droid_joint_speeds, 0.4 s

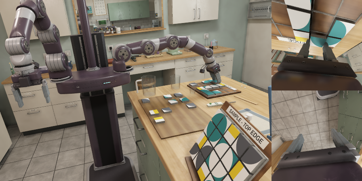R joints 9 10 19 100 0 51 -9, 423 -243 232, 0 0 -100, 0 100 0, 94. L joints 90 85 -12 46 -1 38 2, 60 853 45, -1 40 -92, -100 -2 0, 45. Torso joints 779. Base. Camera 1226 29 515, -92 18 -35, 22 97 -9

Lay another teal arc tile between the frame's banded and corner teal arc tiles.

[0.00, 0.00, 0.00, 0.00, 0.00, 0.00, 0.00, 0.00, 0.00, 0.01, 0.01, 0.00, 0.02, -0.02, -0.02, 0.36, 0.000, 0.000, 0.000, 0.000]
